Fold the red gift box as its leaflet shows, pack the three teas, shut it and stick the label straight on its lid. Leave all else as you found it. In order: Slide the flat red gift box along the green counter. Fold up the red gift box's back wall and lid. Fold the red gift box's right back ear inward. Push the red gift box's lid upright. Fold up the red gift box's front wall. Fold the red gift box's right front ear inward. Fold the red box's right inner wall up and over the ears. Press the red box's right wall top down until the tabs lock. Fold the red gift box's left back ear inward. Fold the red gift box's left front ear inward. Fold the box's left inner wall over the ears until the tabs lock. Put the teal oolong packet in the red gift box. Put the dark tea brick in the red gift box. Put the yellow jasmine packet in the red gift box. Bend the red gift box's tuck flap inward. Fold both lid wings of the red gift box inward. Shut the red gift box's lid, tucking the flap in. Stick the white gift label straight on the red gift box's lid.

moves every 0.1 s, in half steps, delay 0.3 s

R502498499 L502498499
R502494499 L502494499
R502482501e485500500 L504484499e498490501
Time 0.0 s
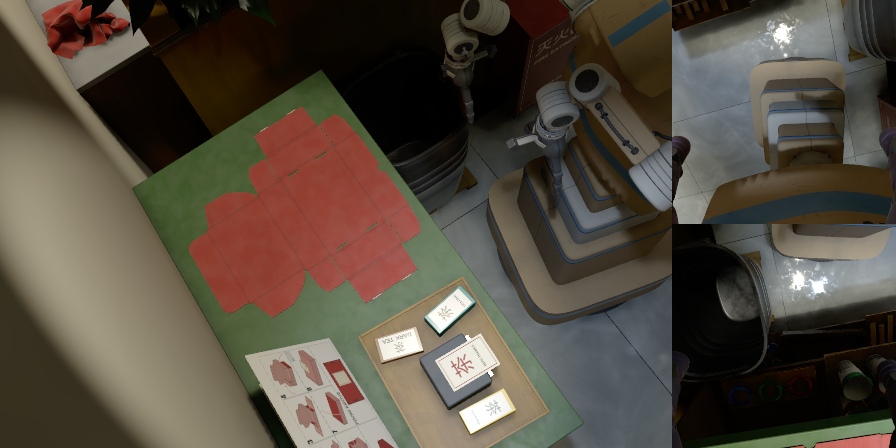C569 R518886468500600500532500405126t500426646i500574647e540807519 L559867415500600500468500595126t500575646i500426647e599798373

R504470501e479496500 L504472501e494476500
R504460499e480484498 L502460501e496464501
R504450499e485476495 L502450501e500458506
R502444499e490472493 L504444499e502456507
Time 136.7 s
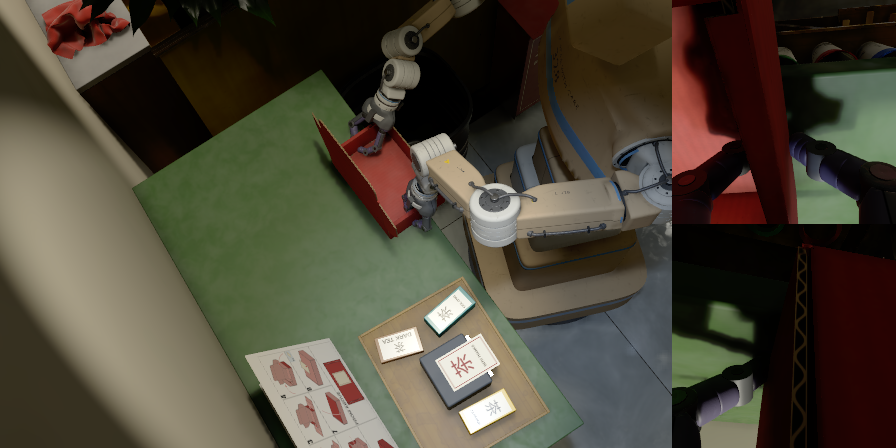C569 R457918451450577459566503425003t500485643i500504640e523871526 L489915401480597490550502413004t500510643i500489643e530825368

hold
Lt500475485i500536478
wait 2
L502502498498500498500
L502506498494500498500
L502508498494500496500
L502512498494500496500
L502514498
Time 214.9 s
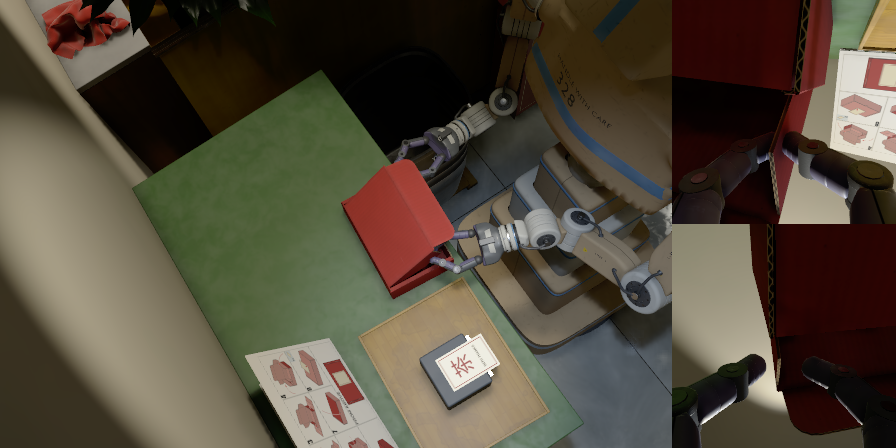C569 R486897429424477439563498423024t500479646i500520647e558876512 L501893371403515482520515403000t500506645i500492647e607872346

R416414509514476453500
R433434484518480453500
R467474439526488452500
R495504400530492453500
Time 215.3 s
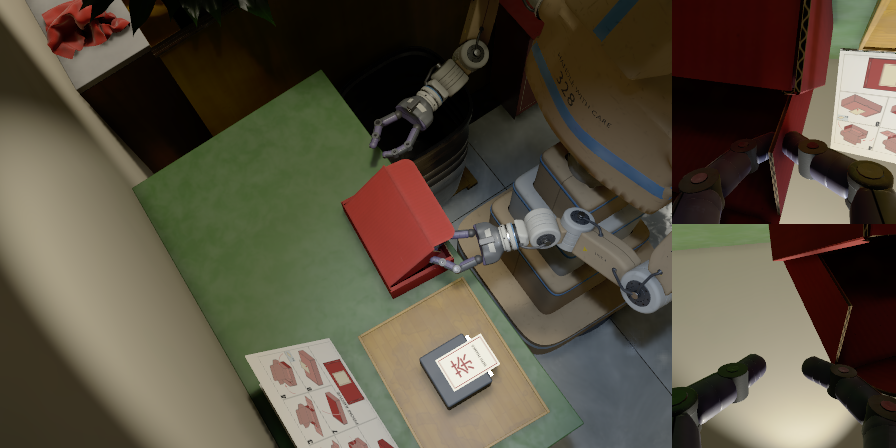C569 R471882435432504426572483433024t500479646i500520647e539861535 L501893371403515482520514403000t500506645i500492647e607872346

R508518379534494455500
R510522371534492455500
R511522374534492455500
R513522375534492455500
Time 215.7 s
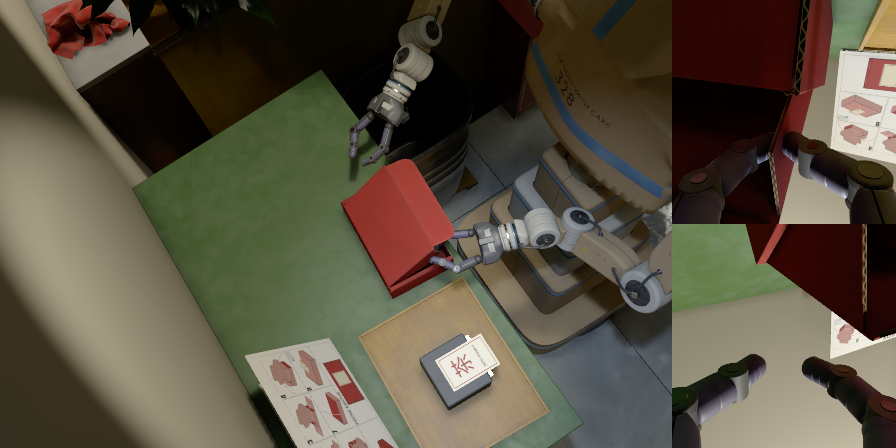C569 R462876423448538424570469436024t500479646i500520647e515850532 L501893371403515482520514403000t500506645i500492647e607872346

R515524383533494456500
R522526412528494465500
R530528462516496483500
R526528498506498494500
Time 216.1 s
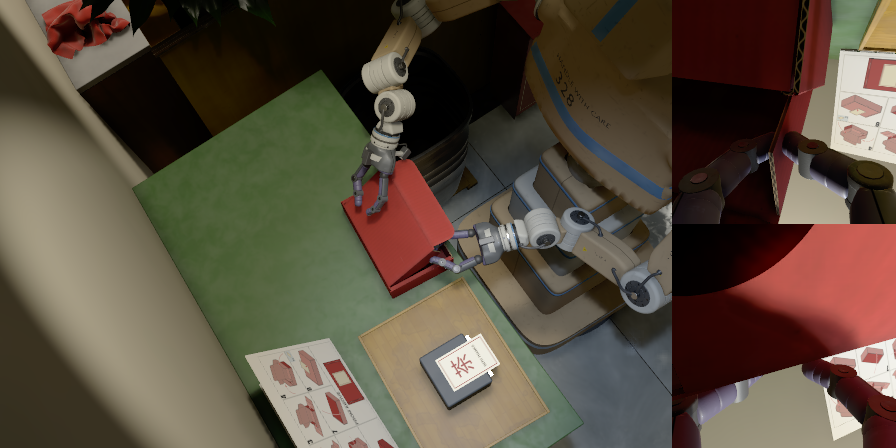C569 R464883396469569434562462431024t500479646i500520647e496848494 L501893371403515482520514403000t500506645i500492647e607872346

R521524511
R511512508
R509506505
hold
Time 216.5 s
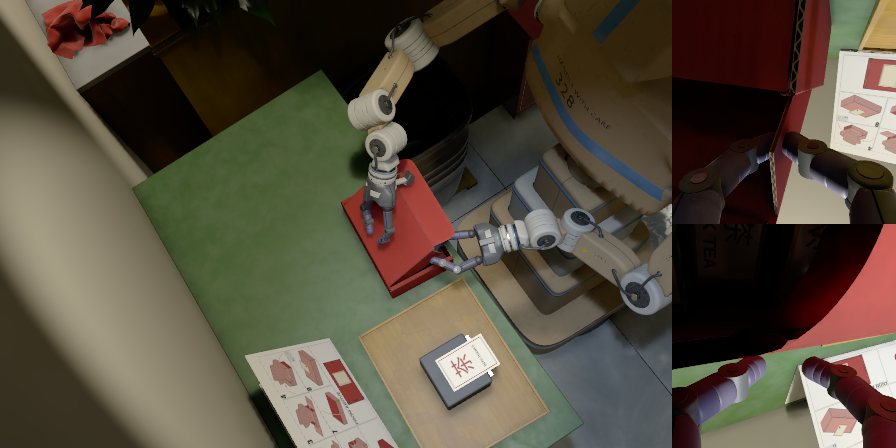C569 R469890385483581444557462428024t500479646i500520647e495843476 L501893371403515482520515403000t500506645i500492647e607872346

hold
R506504501
Lt500490496i500519490
Lt500498500i500504499
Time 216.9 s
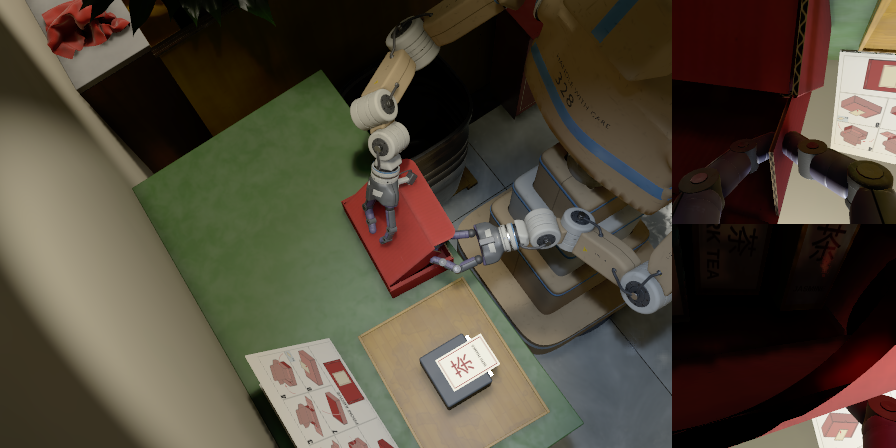C569 R470891386482581443558462428023t500480646i500520647e495845477 L501893371403516482520514403000t500506645i500492647e607872346

Rt500499501 Lt500502500i500498500
Lt500504500i500497500
Lt500508499i500493499
Rt500498501 Lt500514500i500489500
Lt500514500i500491500
Lt500507500i500495500
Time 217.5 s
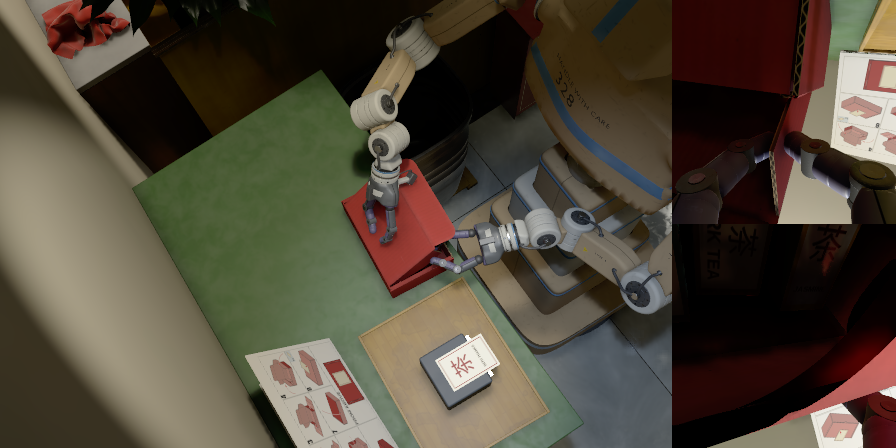C569 R470891386482581444558462428023t500480646i500520647e495845477 L501893371403516482520514403002t500508646i500490647e607872346

Lt500501500
Lt500497500
L513498500499500502500
Rt500497500 L538498505497502505500
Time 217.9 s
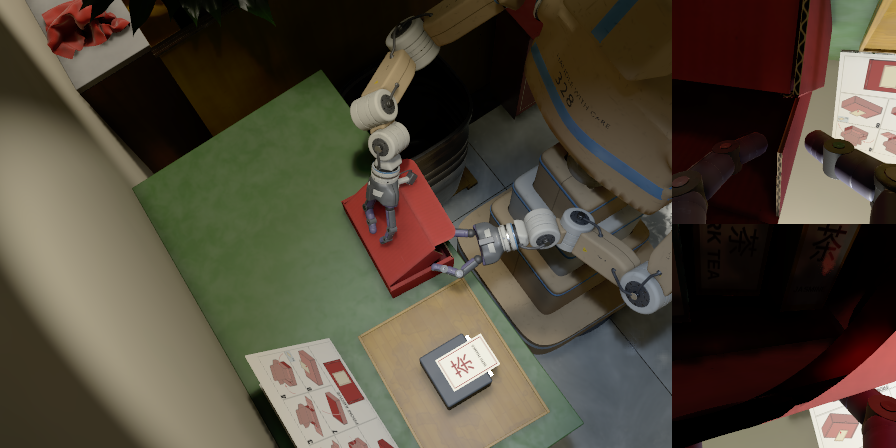C569 R470891386482581444558462428023t500480646i500520647e495845477 L501893371403516482520515403026t500523646i500480647e607872346

L564498512497502505500
L582494517498502504500
Rt500497501 L579488534502506501500
L561488565510512494500
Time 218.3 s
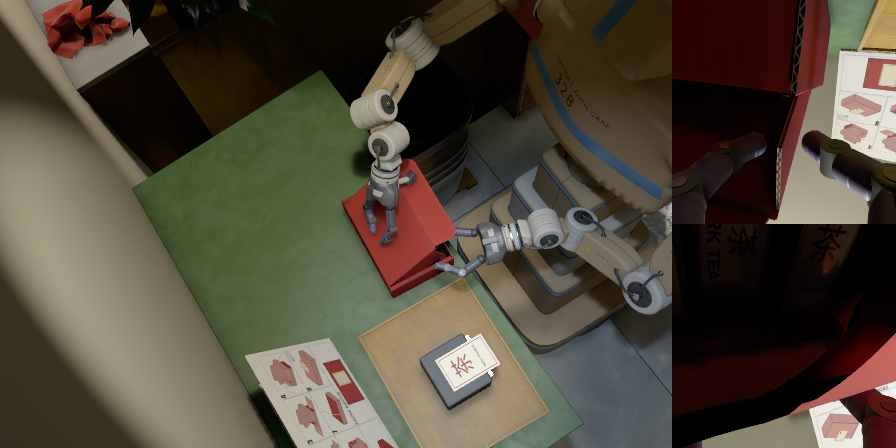C569 R470891386483581444558462428023t500480646i500520647e495845477 L504893372402514483519514403024t500520646i500480647e609873345

L539488592517518489500e507508517
L525484609521522486500e492506523
L508476604517522484500e477504526
L473458579508520481500e448496520
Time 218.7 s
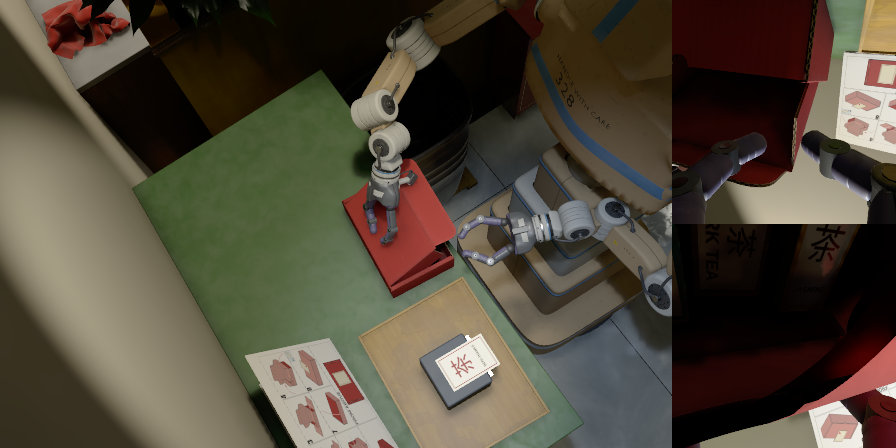C569 R470891386483581444558462428024t500480646i500520647e495845477 L519892380402516488514516402024t500520646i500480647e619875345

L441440555498520478500
Rt500497502 L421426537494518478500
L428434525492514482500
L462460511494508490500
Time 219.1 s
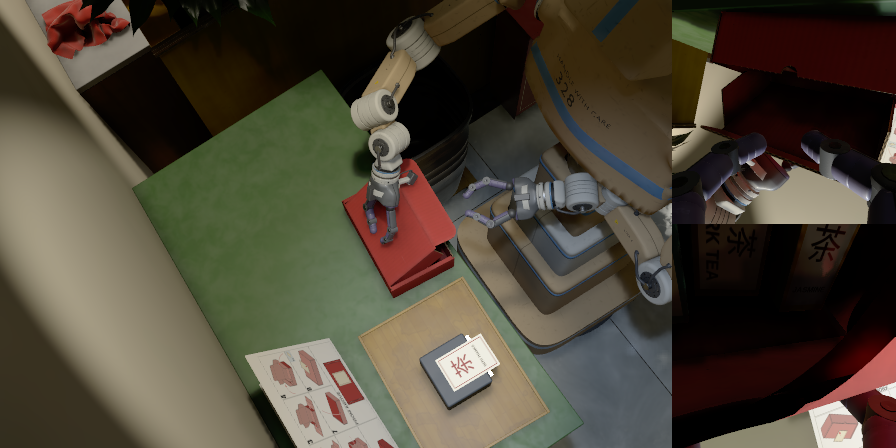C569 R470891386483581443558462428024t500480646i500520647e495845477 L520887401404528505502527404024t500520646i500480647e614876351

hold
Rt500496501
Rt500496501
hold
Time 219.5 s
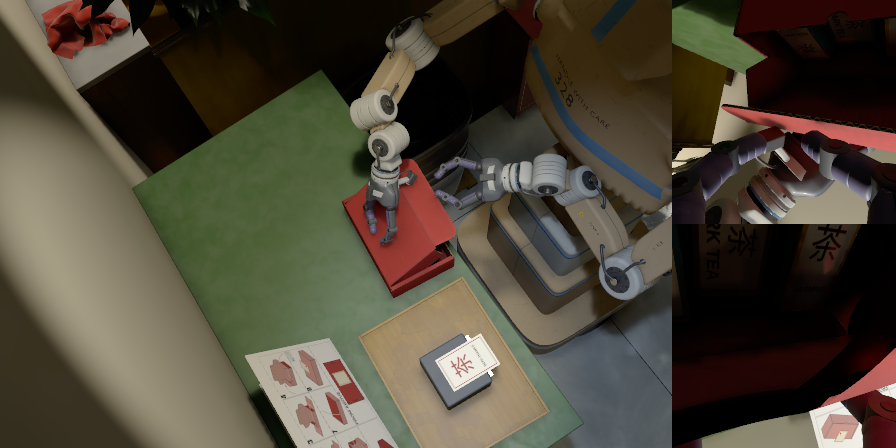C569 R470891386483581443558462428023t500480646i500520647e495845477 L506875407409540513496522402024t500520646i500480647e597871353

hold
L502498501
hold
L504498502
hold
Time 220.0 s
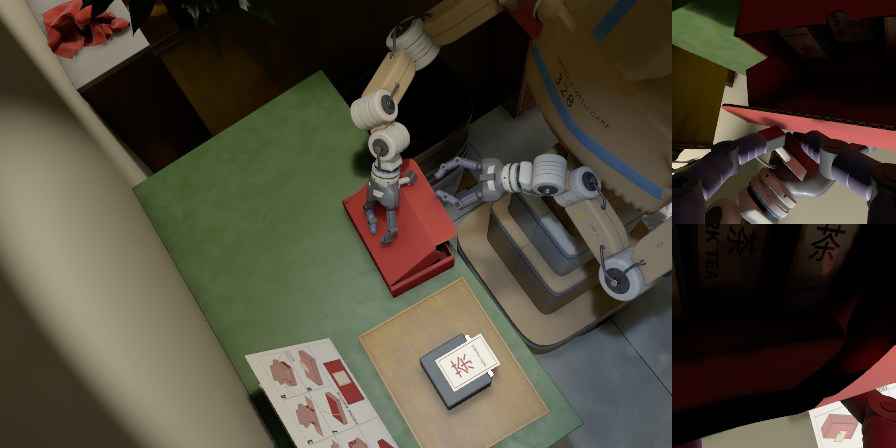C569 R470891386483581443558462428024t500480646i500520647e495845477 L506875407409540513495522403024t500520646i500480647e597871352

hold
R507504504 L503520499
R509506505 L501542498
R509508505 L499548497
R507506504t500496500 L497544496
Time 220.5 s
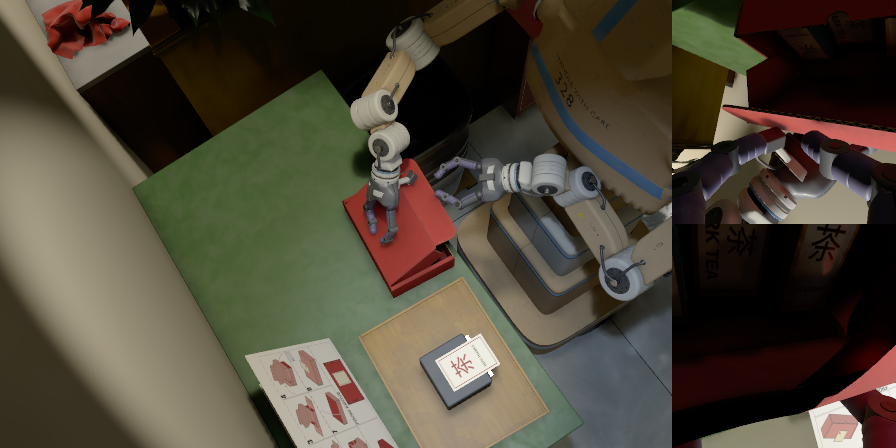C569 R470891386483581443558462428024t500480646i500520647e495845477 L506875407409540513495522403024t500520646i500480647e597871352

L492540493t500501501
R504504505 L485532490t500502501
R504504505 L481522490
Rt500497501 L479516489t500504501
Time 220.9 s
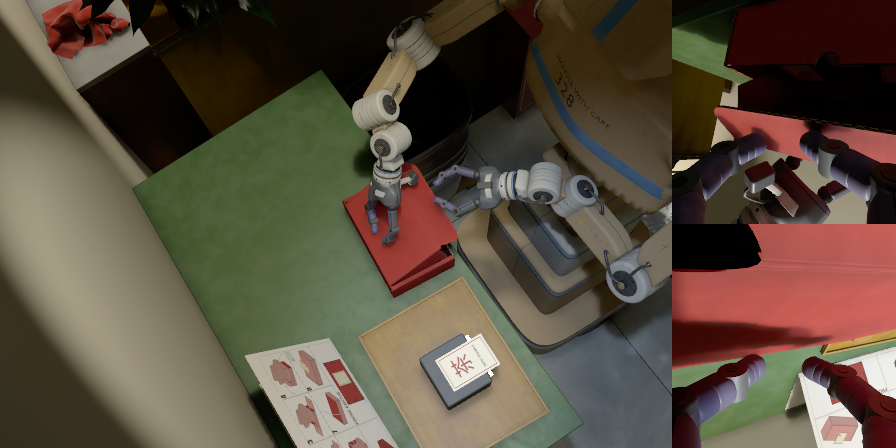C569 R471892386483581443558462428025t500479646i500520647e496845477 L505886406409540513496522402022t500519645i500480647e601872351

L481512490
R506504506 L482512491
Rt500498501 L486508492t500505502
R506506506 L489506494t500506502
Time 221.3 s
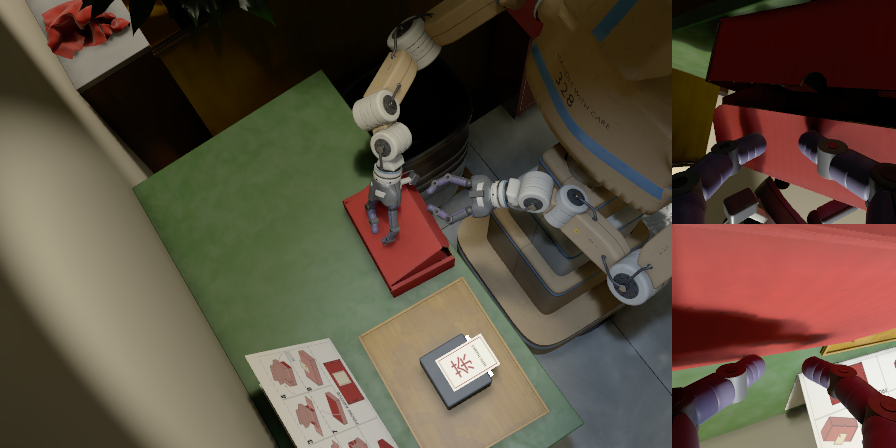C569 R471892386483580443558462428025t500479646i500520647e496846477 L500892404409540513496522403022t500518645i500480647e601872350

L495502497
Lt500507502
hold
Lt500507503
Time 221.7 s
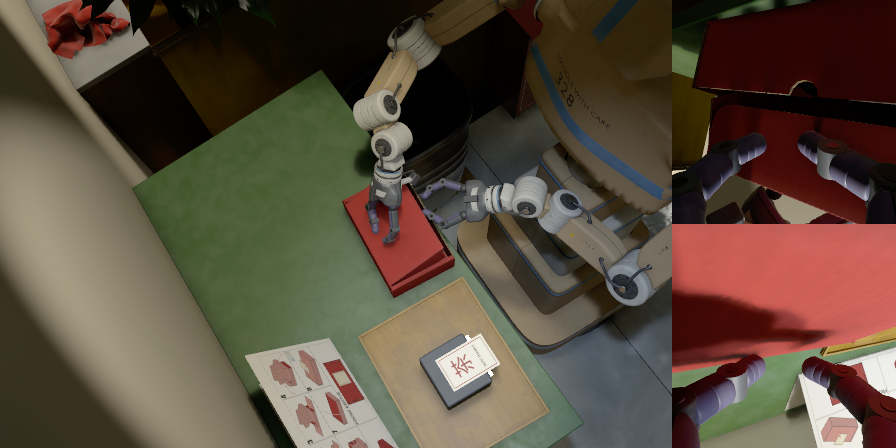C569 R471893386483580443558462428024t500479646i500520647e496846478 L498894402409540513496522403022t500518645i500480647e600871350

Rt500498501 L500498500t500508503
R506508506 L503504499
R510512507 L504508500
R511514506 L504510500
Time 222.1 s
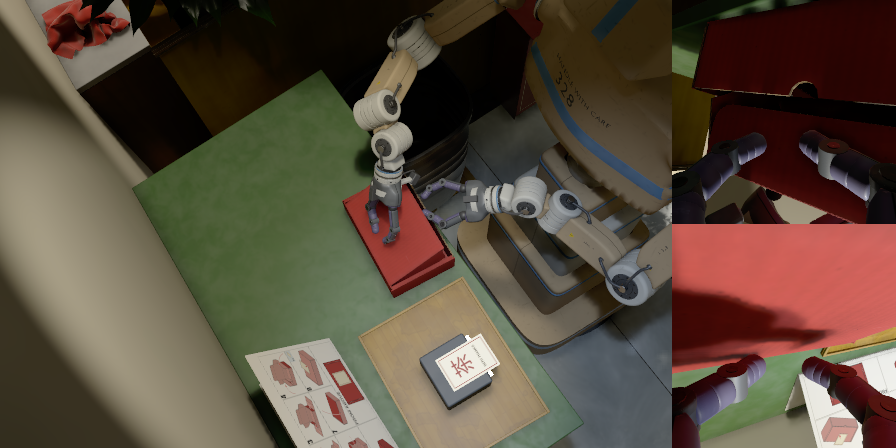C569 R471893386483580443558462428024t500479646i500520647e496846478 L498894402409540513495522403023t500519646i500480647e600871350

R513516505 L506508501
R513516505t500496502 L506506501t500506501
R513516505t500495502 L506502501
R512518504 L504500500t500504500
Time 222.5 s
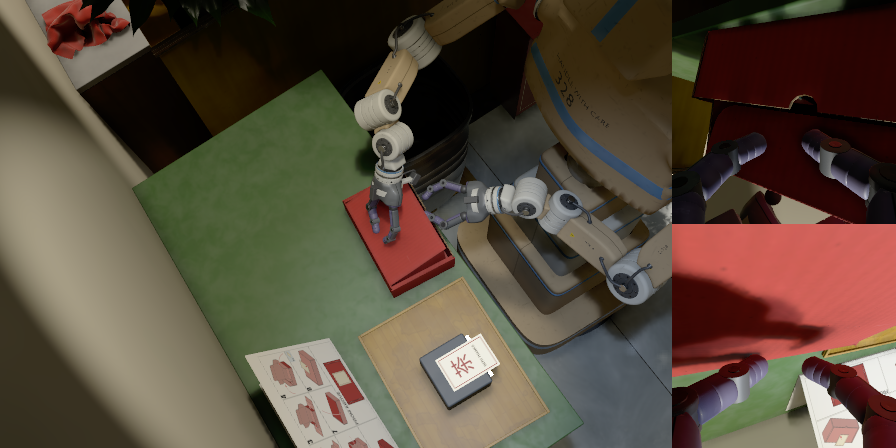C569 R471894387482580443558462428023t500481645i500520647e496847478 L498897403410540513495522403025t500521647i500480647e601872351

R512518504t500494502 L504498500
R512518504t500493503 Lt500502500
hold
Rt500492503 L501494498t500501500
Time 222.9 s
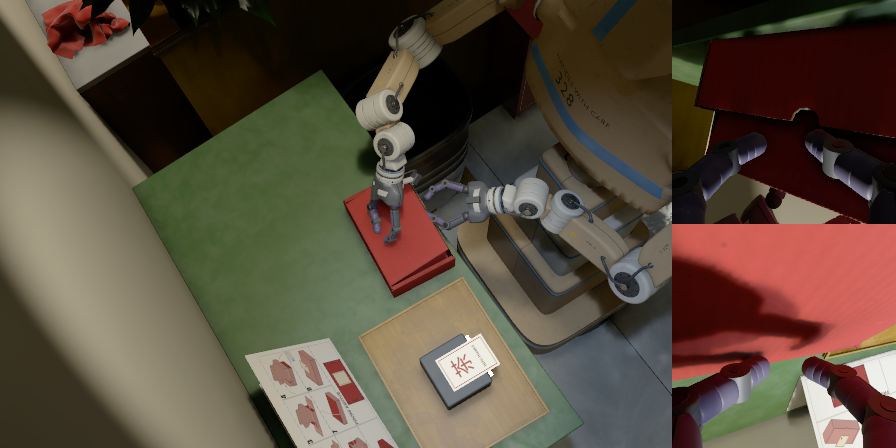C569 R472894387482580443558462428021t500482645i500520647e497847479 L499898403410541513495522403027t500523647i500480647e602872351

R512516502t500491503 Lt500501500
Rt500490503 Lt500501500
Lt500500501
Rt500490503 L507486504
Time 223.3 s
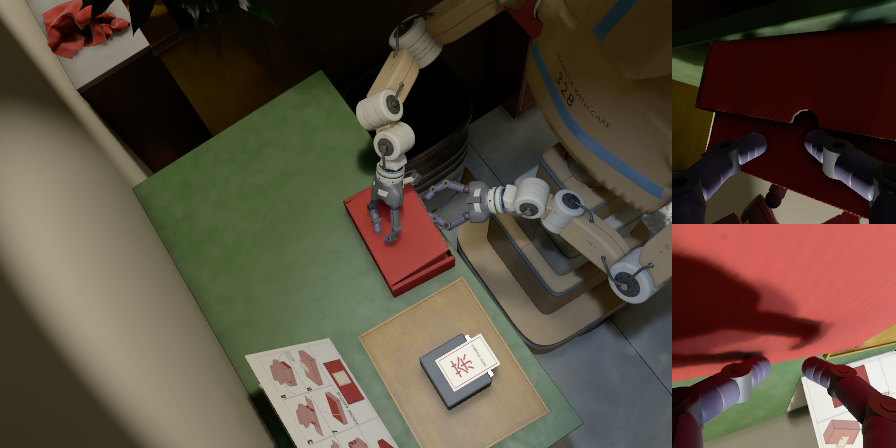C569 R472895387481580443558462428021t500483645i500520647e497847479 L500899403410541513496522403026t500523646i500480647e602872351

Rt500489503 L527468512500502500500
L530454512e500498491
L501448498t500501500e484490487
L467458485t500499499e474484486
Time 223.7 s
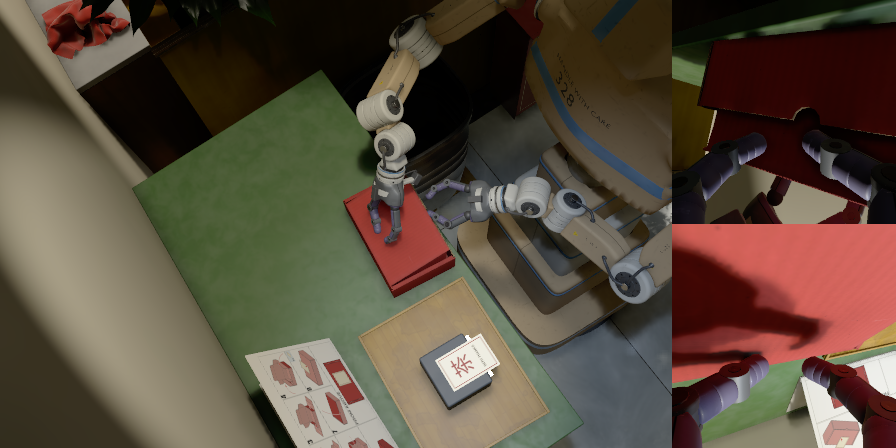C569 R472895387482580443558462428022t500481646i500520647e497847479 L500898404410540513496522403025t500521646i500480647e602872351

L449482477
R503508506t500493501 L453508477
R506512506 L479526489
R506516506 L501536498
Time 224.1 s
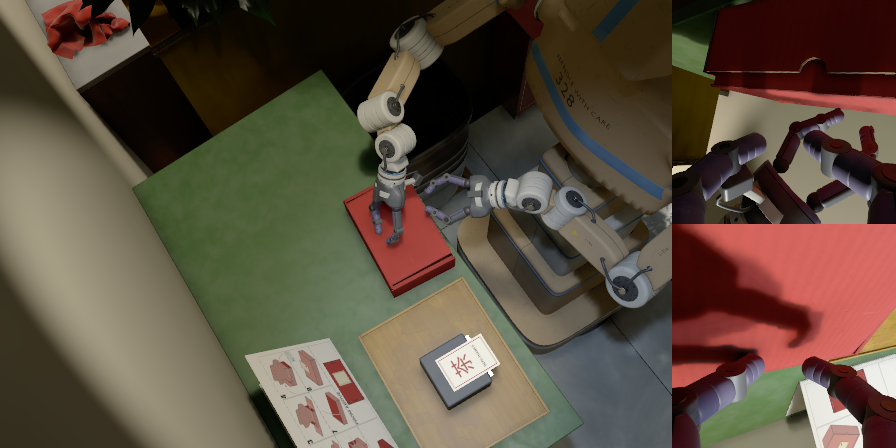C569 R473896387483580443558462428025t500478647i500520647e497848479 L499889403410541514495522403025t500521646i500480647e600871349

R506514506t500494502 L512536504
R506514506 L510532503
R506514506t500494502 L505524503
R507514504 L504516502
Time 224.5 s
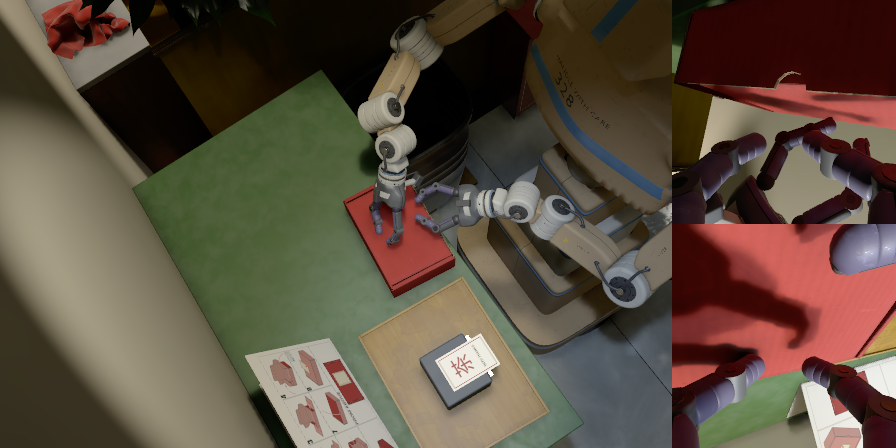C569 R473897387482580443558462428025t500479646i500520647e497849479 L494895400410541514495522403024t500521646i500480647e598870349

Rt500493502 L503512499
L504508500500500500500
L504508502
L504508502
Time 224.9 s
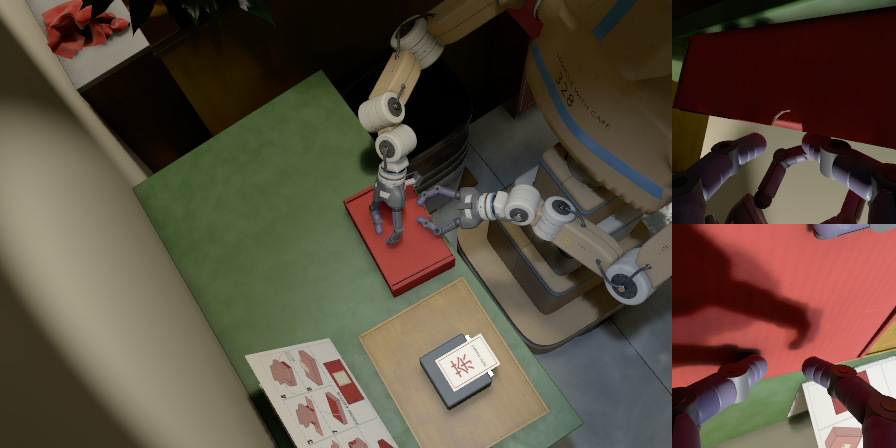C569 R473897387482580443558462428023t500480645i500520647e497849480 L495900401409540514495522403024t500520646i500480647e599871351

Lt500501501
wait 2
R507510504 L504506502
R507498504e504492500 L504494502e509492509
R507480504e506476501 L504476502t500502502e514478517
R505460503e504460500 L504454502e514466517
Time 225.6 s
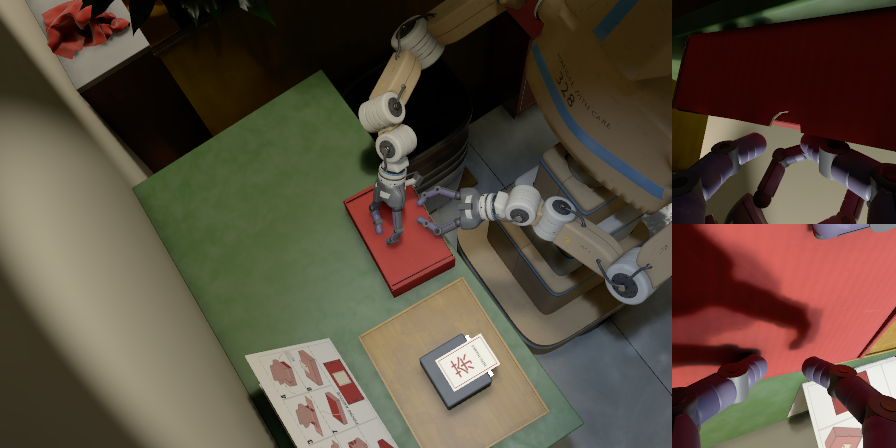C569 R473897387482580443558462428023t500480645i500520647e497849480 L495900401409539514495522403023t500520646i500480647e600871351

R504446502t500501500e501454498 L504444502t500500499e513464514
R504448502t500505499e499456497 L504448500t500499499e511466513
R503452499t500505499e499458497 L503452499e509464514
R503464499e503462499 L503464499e509464514
